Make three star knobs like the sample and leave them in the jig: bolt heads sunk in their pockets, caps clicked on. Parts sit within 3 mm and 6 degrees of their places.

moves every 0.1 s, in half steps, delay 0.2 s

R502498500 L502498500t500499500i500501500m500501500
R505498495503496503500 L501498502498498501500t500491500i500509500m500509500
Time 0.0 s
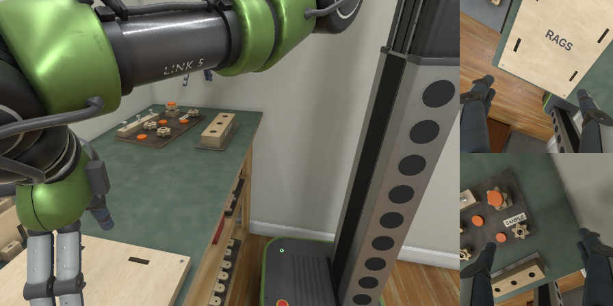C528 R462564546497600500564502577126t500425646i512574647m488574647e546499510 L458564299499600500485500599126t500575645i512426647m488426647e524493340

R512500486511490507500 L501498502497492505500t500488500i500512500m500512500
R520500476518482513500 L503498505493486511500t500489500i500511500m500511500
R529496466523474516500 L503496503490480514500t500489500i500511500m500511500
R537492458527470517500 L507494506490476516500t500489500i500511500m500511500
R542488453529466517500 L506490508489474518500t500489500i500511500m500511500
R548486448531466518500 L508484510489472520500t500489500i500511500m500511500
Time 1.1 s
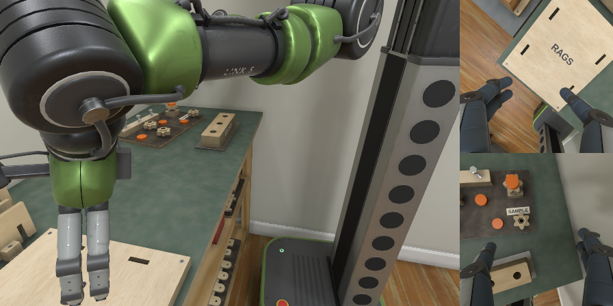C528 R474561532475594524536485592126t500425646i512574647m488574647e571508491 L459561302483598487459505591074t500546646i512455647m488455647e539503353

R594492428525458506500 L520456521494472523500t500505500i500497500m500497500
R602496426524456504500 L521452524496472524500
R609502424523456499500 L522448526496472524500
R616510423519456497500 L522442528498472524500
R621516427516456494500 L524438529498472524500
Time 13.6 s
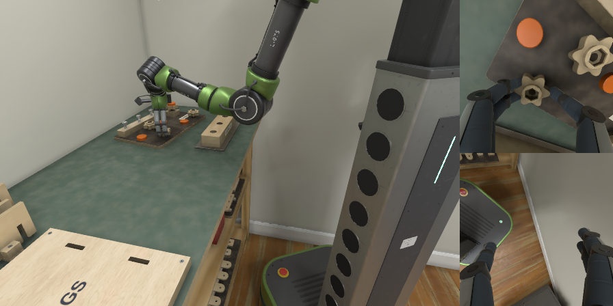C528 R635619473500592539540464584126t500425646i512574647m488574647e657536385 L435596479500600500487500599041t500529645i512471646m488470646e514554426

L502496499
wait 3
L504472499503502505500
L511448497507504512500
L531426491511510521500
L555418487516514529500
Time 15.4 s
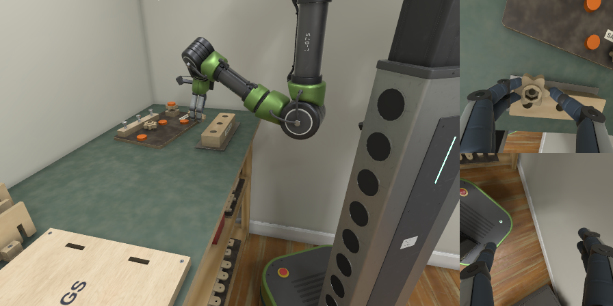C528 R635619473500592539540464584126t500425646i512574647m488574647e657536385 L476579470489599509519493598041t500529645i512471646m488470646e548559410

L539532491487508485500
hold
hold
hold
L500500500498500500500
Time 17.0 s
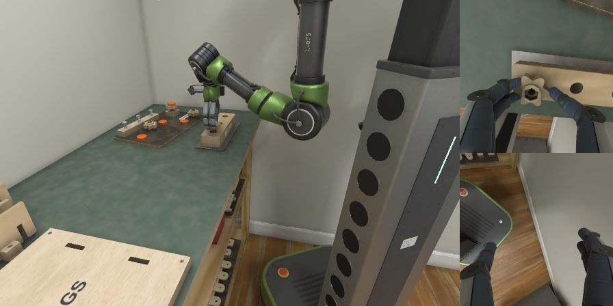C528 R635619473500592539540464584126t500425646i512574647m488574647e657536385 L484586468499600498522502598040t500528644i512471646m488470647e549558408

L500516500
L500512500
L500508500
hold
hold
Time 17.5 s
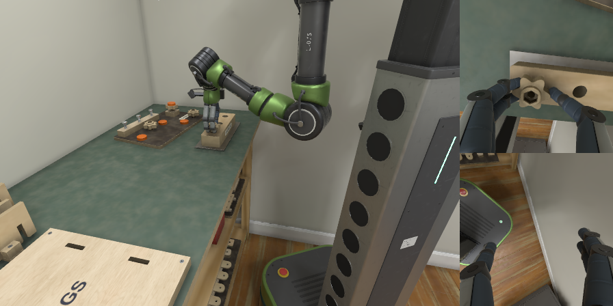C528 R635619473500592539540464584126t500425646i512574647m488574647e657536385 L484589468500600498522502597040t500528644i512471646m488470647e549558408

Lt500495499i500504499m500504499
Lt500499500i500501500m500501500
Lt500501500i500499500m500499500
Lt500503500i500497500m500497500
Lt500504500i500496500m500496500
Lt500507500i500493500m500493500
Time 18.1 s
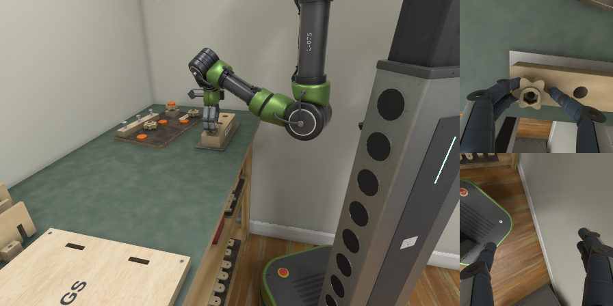C528 R635619473500592539540464584126t500425646i512574647m488574647e657536385 L484589468500600499522502597043t500529645i512470647m488469647e549558408

Lt500507501i500492500m500492500
Li500492500m500492500
Li500493500
Li500495500m500496500
Lt500501500m500498500
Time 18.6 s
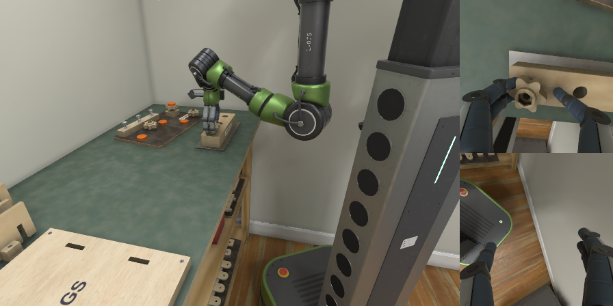C528 R635619473500592539540464584126t500425646i512574647m488574647e657536385 L484589468500600499522501597058t500537645i512463646m488461647e549558408

hold
Li500499500m500501500
hold
Li500501500m500502500
Lm500503500
hold
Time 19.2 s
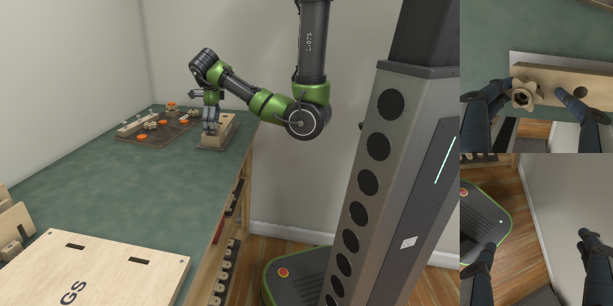C528 R635619473500592539540464584126t500425646i512574647m488574647e657536385 L484589468500600498522502597061t500538646i512460646m488459647e549558408

Li500502501m500503500
Lm500503500
L500502500m500503500
Li500501500
hold
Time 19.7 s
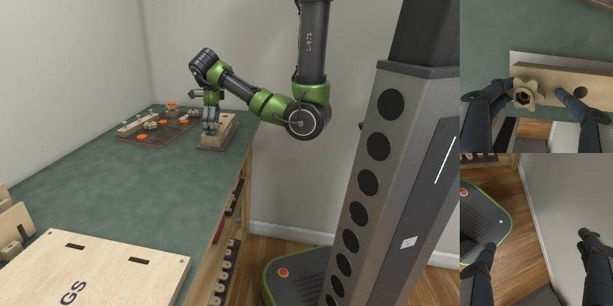C528 R635619473500592539540464584126t500425646i512574647m488574647e657536385 L484589468500600498522502597059t500538646i512462647m488462647e549558408

hold
hold
Lt500502500i500498500m500499500
hold
Li500497500m500498500
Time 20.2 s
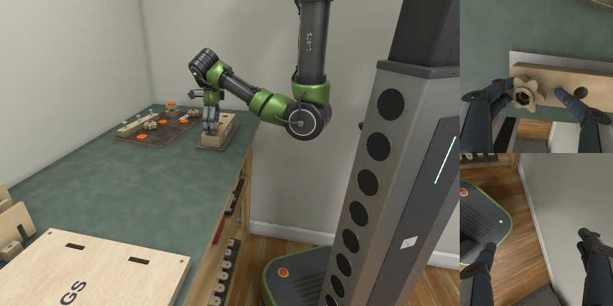C528 R635619473500592539540464584126t500425646i512574647m488574647e657536385 L484589468500600498522502597058t500538646i512463647m488463647e549558408

hold
Lm500498500
hold
hold
L500470500500498500500t500504500i500495499m500495500
L500444498i500494499m500494500
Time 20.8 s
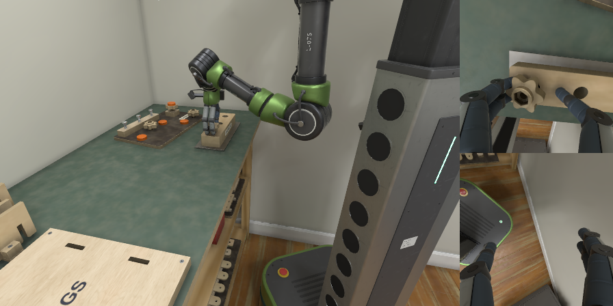C528 R635619473500592539540464584126t500425646i512574647m488574647e657536385 L484589468500600499522502597062t500540645i512461647m488461647e549558408

L498432491502496500500
L495440486502496499500i500499500m500498500
L495460486502496499500i500502500m500501500
Lm500502500
hold
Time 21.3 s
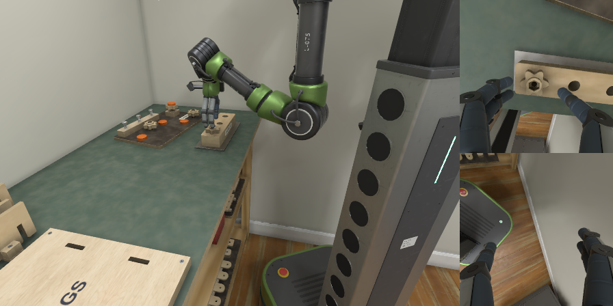C528 R635619473500592539540464584126t500425646i512574647m488574647e657536385 L483581467500600499521501598071t500543645i512455646m488456647e547559409

hold
hold
L502512507500492500500t500497500i500503501m500503500
L505524514500488500500t500496500
L505538514500488500500t500498500
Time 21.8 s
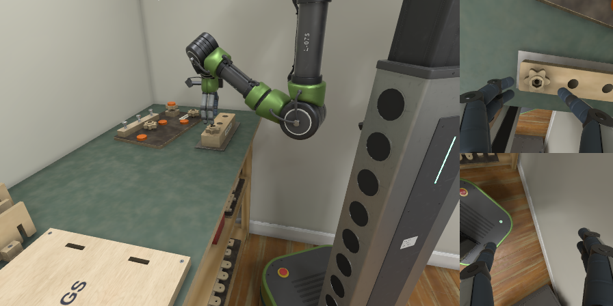C528 R635619473500592539540464584126t500425646i512574647m488574647e657536385 L483578466500600500520500598069t500543645i512457646m488457647e547559410

L504544509t500496500i500503500m500503500
L501548502t500501500i500501500m500501500
L502544500
L500534498t500501500
hold
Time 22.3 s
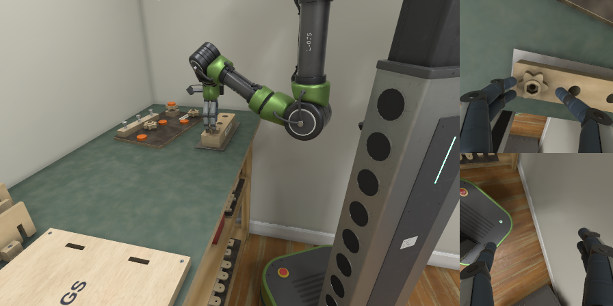C528 R635619473500592539540464584126t500425646i512574647m488574647e657536385 L484586468500600500514500599062t500540646i512461647m488461647e549558408

L500508500
Lt500496500i500504500m500504500
Lt500488500i500512500m500512500
Lt500488500i500512500m500512500
Lt500489500i500512500m500512500
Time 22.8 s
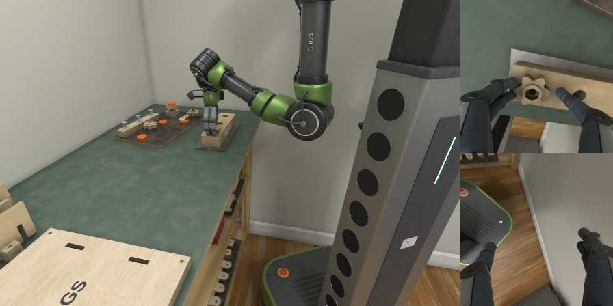C528 R635619473500592539540464584126t500425646i512574647m488574647e657536385 L484589468500600500514500599060t500539646i512462647m488462647e551558407

Lt500497499i500504499m500504499
Lt500494498i500505498m500506498
Lt500490497i500508498m500508498
Li500508498
Lt500489497i500509498m500509498
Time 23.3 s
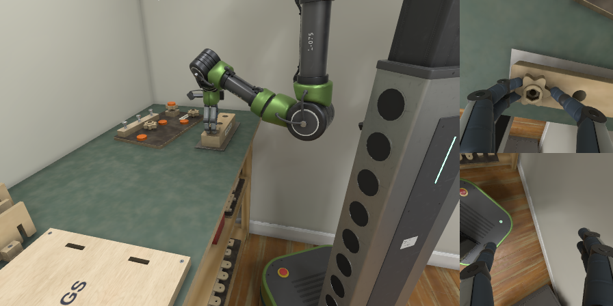C528 R635619473500592539540464584126t500425646i512574647m488574647e657536385 L484589468500600500514500599043t500530645i512470646m488470646e551558407

hold
Lt500490498
hold
hold
L500488500
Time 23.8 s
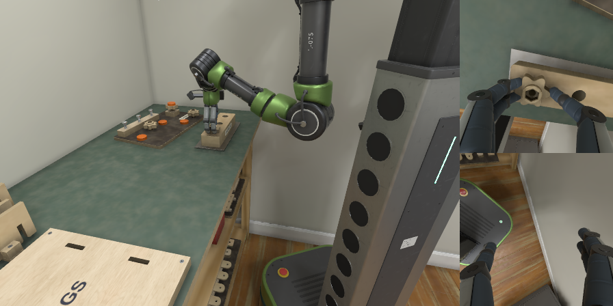C528 R635619473500592539540464584126t500425646i512574647m488574647e657536385 L484589468500600500514500599041t500529645i512471646m488470646e551558407

L500478500
L500468500
L502468499
L502476499
hold
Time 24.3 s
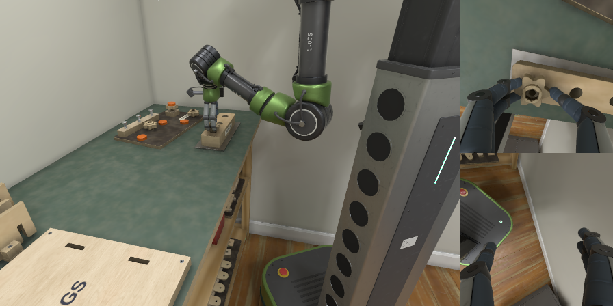C528 R635619473500592539540464584126t500425646i512574647m488574647e657536385 L483585468500600500514500599041t500529645i512471646m488470646e550558408

hold
hold
L500498500
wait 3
L502502500500502502500
L502506500501508502500
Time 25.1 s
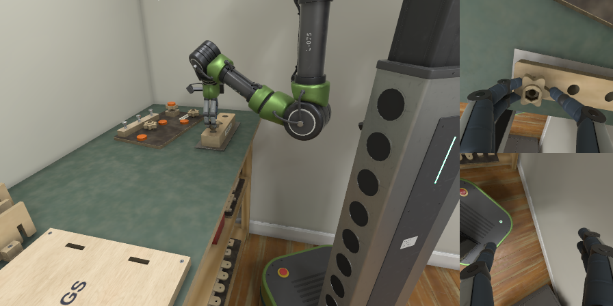C528 R635619473500592539540464584126t500425646i512574647m488574647e657536385 L484584468500600500514500599041t500529645i512471646m488470646e549558408

L502510500501512502500
L500512498
L500512498500508502500
L500512498
L500512500
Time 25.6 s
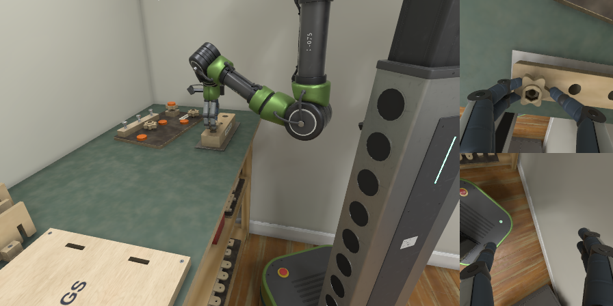C528 R635619473500592539540464584126t500425646i512574647m488574647e657536385 L484585468499600500519500598041t500529645i512471646m488470646e550558408

L500512500500500500500
L500512500
L502512500
L500514500
hold
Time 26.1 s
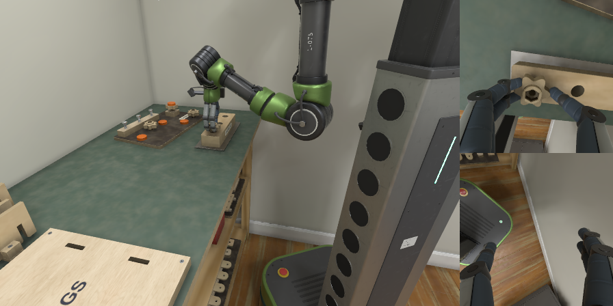C528 R635619473500592539540464584126t500425646i512574647m488574647e657536385 L484587468499600500520500598041t500529645i512472646m488470646e550558408

hold
hold
Lt500495499i500504499m500504499
Lt500501500i500501500m500501500
Lt500502500i500498500m500498500
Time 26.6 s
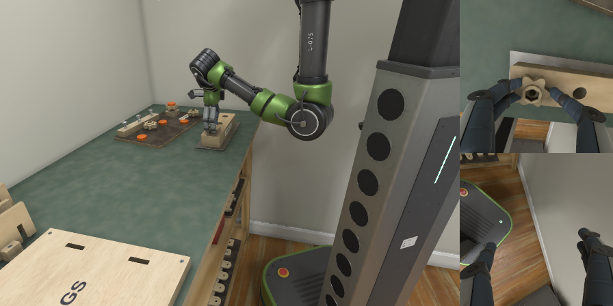C528 R635619473500592539540464584126t500425646i512574647m488574647e657536385 L484589468499600500520500598041t500529645i512472646m488470646e551558407

Lt500503500i500497500m500497500
Lt500503500i500496500m500496500
Lt500506500i500493500m500494500
Li500492500m500493500
Lt500504500i500491500m500493500
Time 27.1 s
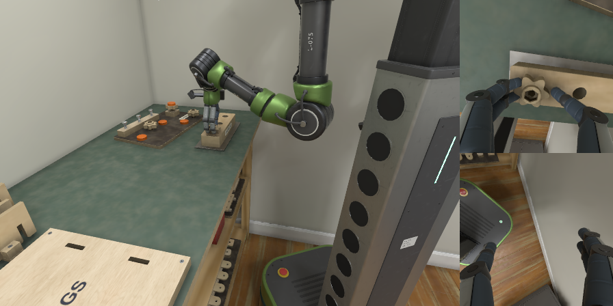C528 R635619473500592539540464584126t500425646i512574647m488574647e657536385 L484589468499600500520500598049t500533645i512469646m488466646e551558407

Li500495500
Lt500502500i500499500m500501500
Li500501500
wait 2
L499476506503500503500t500505500i500496500m500496500
L497454514508498508500m500495500
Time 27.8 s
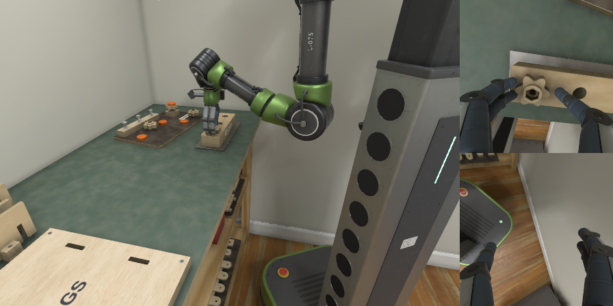C528 R635619473500592539540464584126t500425646i512574647m488574647e657536385 L484589468499600500520500598059t500538645i512462646m488462646e551558407

L487446538517496516500
L477456560525494523500
L469472583533492527500
L464484596537490527500
L459494607537488524500
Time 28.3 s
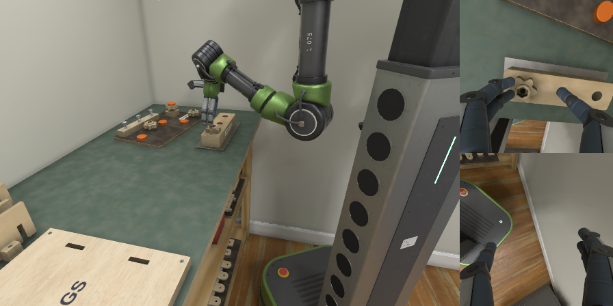C528 R635619473500592539540464584126t500425646i512574647m488574647e657536385 L481582475490599509518493598067t500543645i512458646m488458646e550558407

L455498617535486519500
L451500624528486511500
L448500629518486502500
L447500633506484491500
L447498633494484482500
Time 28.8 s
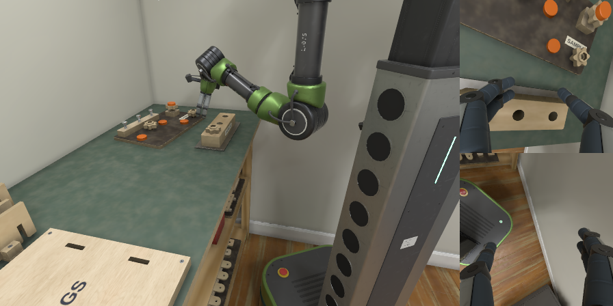C528 R635619473500592539540464584126t500425646i512574647m488574647e657536385 L472580497476593528512474596068t500543645i512458646m488458646e546559408

L450500630481486475500
L452502622474488473500
L456510613468488472500
L461518602466490471500
L471532577469492476500
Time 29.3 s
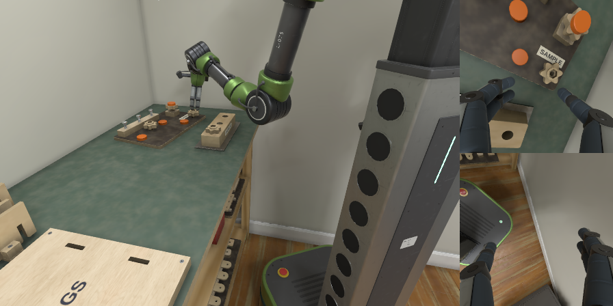C528 R635619473500592539540464584126t500425646i512574647m488574647e657536385 L462581522486597519500481598068t500543645i512458646m488458646e526557429

L479542551476494482500
L490536524484496490500
hold
hold
hold
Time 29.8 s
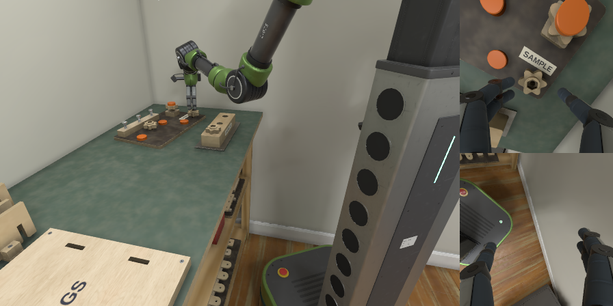C528 R635619473500592539540464584126t500425646i512574647m488574647e657536385 L457588534500600500493500600068t500543645i512458646m488458646e512547449

hold
hold
L502514499t500497500i500502500m500502500
L503526497502500499500t500494500i500505500m500505500
L503538497t500498500i500502500m500502500
L501538496m500501500
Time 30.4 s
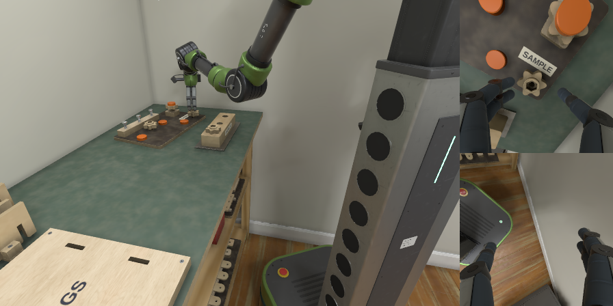C528 R635619473500592539540464584126t500425646i512574647m488574647e657536385 L457590534500600500493500600066t500542645i512459646m488458646e512547450

L500528498
hold
L502506499
L502500499t500496500i500504500m500504500
Lt500488500i500512500m500512500
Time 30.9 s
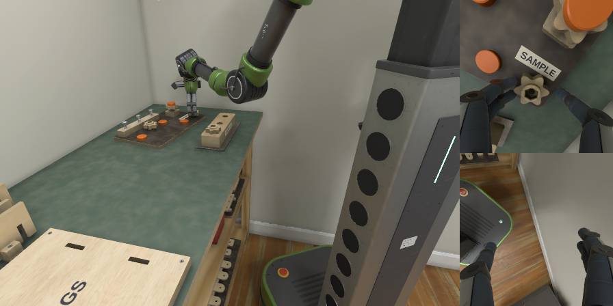C528 R635619473500592539540464584126t500425646i512574647m488574647e657536385 L457595534501600500493500600063t500540645i512461646m488460646e512547449

hold
Lt500489500i500512500m500512500
Lt500499500i500501500m500501500
Lt500495499i500502499m500503499
Lt500491497i500505498m500505498
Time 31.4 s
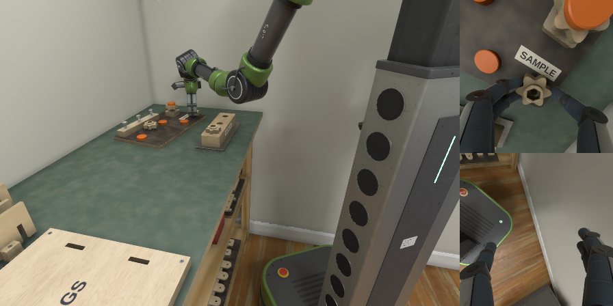C528 R635619473500592539540464584126t500425646i512574647m488574647e657536385 L457596534500600500493500600044t500531645i512470647m488470647e512547449

hold
Lt500489498i500508499m500509499
Li500508499m500508499
hold
hold
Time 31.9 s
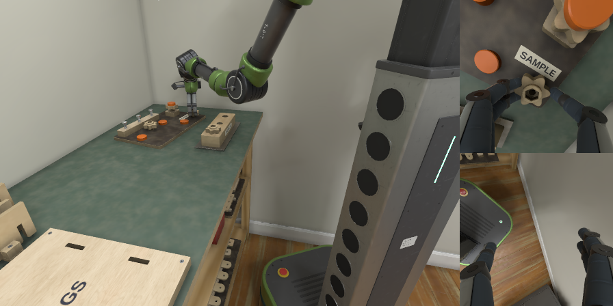C528 R635619473500592539540464584126t500425646i512574647m488574647e657536385 L457596534500600500493500600042t500529644i512470646m488470646e512547449

hold
hold
hold
L503496497
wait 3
L503470495505502505500
L507442489510504509500
L522420470521508515500
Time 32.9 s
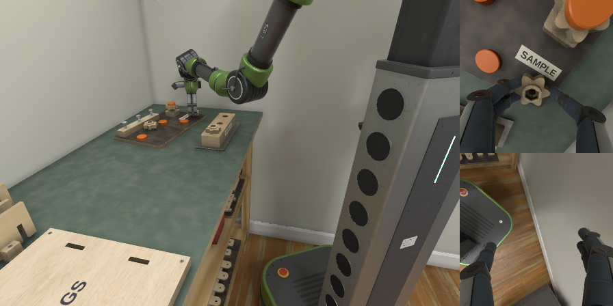C528 R635619473500592539540464584126t500425646i512574647m488574647e657536385 L457596534500600500493500600041t500529645i512471646m488470646e512547449

L538416447528512521500
L556426421531516524500
L572442400529520526500
L581462386520522519500
L585476379509522513500
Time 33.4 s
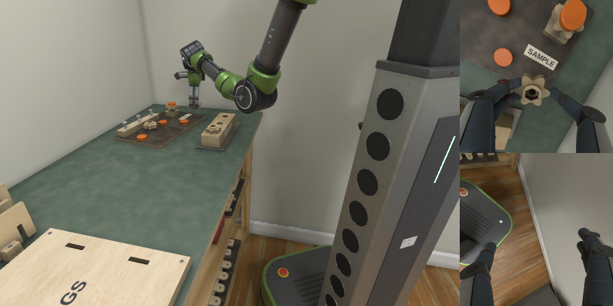C528 R635619473500592539540464584126t500425646i512574647m488574647e657536385 L461583528490599514500486599041t500529645i512471646m488470646e520553438

L585488379493522502500
L585494381481522493500
L581502388469522484500
L575510397464520479500
L560526416464516479500
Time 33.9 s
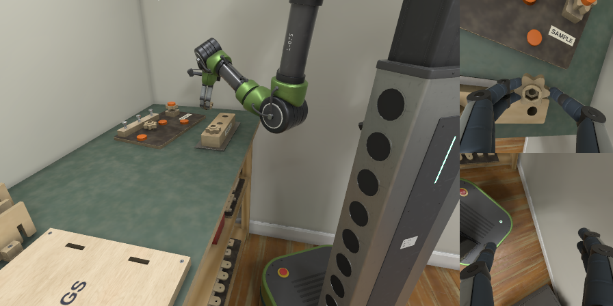C528 R635619473500592539540464584126t500425646i512574647m488574647e657536385 L477578506486597521515481597041t500529645i512471646m488470646e537559418

L542538438471510483500
L526534461481506487500
hold
hold
hold
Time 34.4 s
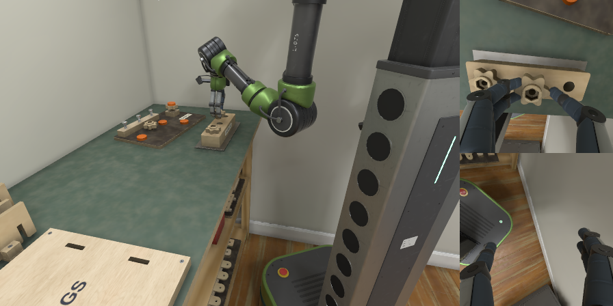C528 R635619473500592539540464584126t500425646i512574647m488574647e657536385 L489583489499600502524499597041t500529645i512471646m488470646e541559413

L500500500498500500500
L500500500
hold
hold
L502504500
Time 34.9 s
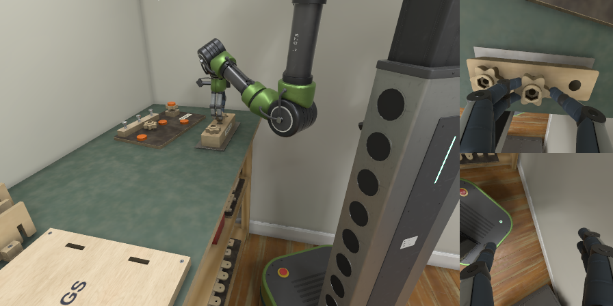C528 R635619473500592539540464584126t500425646i512574647m488574647e657536385 L489583489500600500524500597041t500529645i512471646m488470646e540559414

L502508500498498500500
L500512500
L500512500
L500512500
L500512500
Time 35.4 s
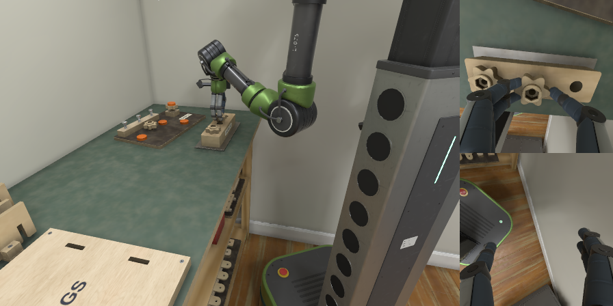C528 R635619473500592539540464584126t500425646i512574647m488574647e657536385 L489585489500600499524501597041t500529645i512471646m488470646e540559414

L500514500
L500512500
L500512498
L502512499
hold
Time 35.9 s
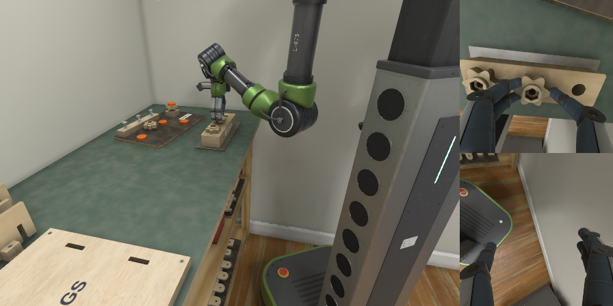C528 R635619473500592539540464584126t500425646i512574647m488574647e657536385 L489588489500600499524501597041t500529645i512471646m488470646e541559413

hold
L500502500
Lt500492498i500506499m500506499
Lt500497500i500502500m500502500
Lt500501500i500499500m500499500
Lt500502500i500498500m500498500
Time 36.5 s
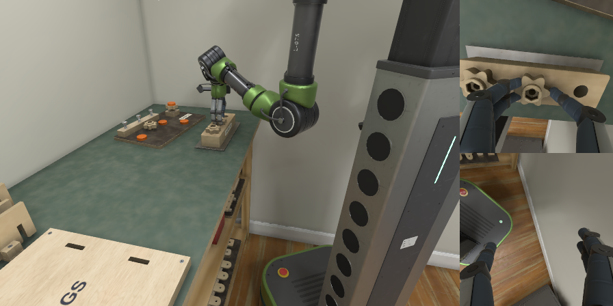C528 R635619473500592539540464584126t500425646i512574647m488574647e657536385 L489589489500600499524501597041t500529645i512470646m488470646e541559413

Lt500503500i500497500m500497500
Lt500504500i500496500m500496500
Lt500507500i500493500m500493500
Li500492500m500493500
Li500492500m500493500
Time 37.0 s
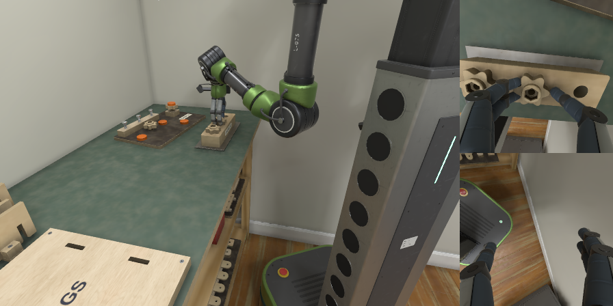C528 R635619473500592539540464584126t500425646i512574647m488574647e657536385 L489589489500600499524501597048t500533645i512468646m488467647e541559413

Li500497500m500497500
Li500501500m500501500
hold
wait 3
L500500500
hold
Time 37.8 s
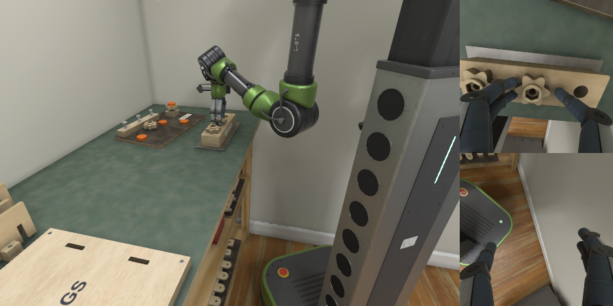C528 R635619473500592539540464584126t500425646i512574647m488574647e657536385 L489589489500600499524501597058t500537645i512462646m488462647e541559413

hold
L494476501505498503500t500506501i500495500m500495500
L485454501510496509500
L460446503519494515500i500496500
L435454503528492521500t500502500
L412470505533490527500
L398484506534486529500
L385494509532482530500
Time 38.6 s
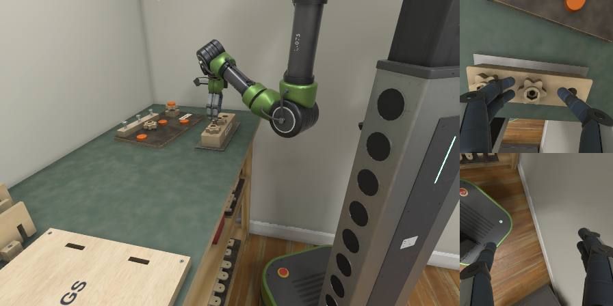C528 R635619473500592539540464584126t500425646i512574647m488574647e657536385 L484582490494600507521494598068t500543646i512458646m488458647e541559413

L374498510528480528500
L365500512521478522500
L361500513511478513500
L356498514500478500500
L356498514490478489500
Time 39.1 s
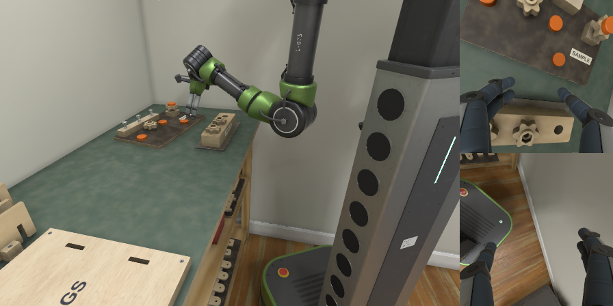C528 R635619473500592539540464584126t500425646i512574647m488574647e657536385 L458580492473593526511477597068t500543646i512458646m488458647e538559415

L362498516483478477500
L371500516477480470500
L381508516474484465500
L392516513474486465500
L418530509477490470500
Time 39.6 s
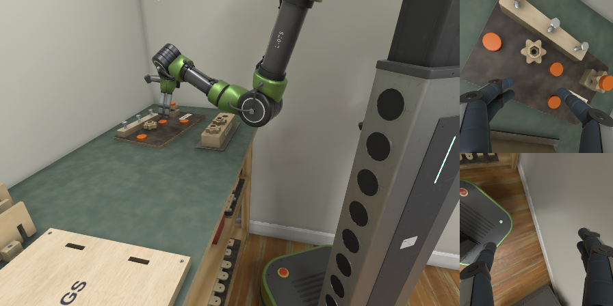C528 R635619473500592539540464584126t500425646i512574647m488574647e657536385 L431581495481597514496485599068t500543646i512458646m488458647e511553430

L443540505481492475500
L471536501
hold
L498506500499498498500
hold
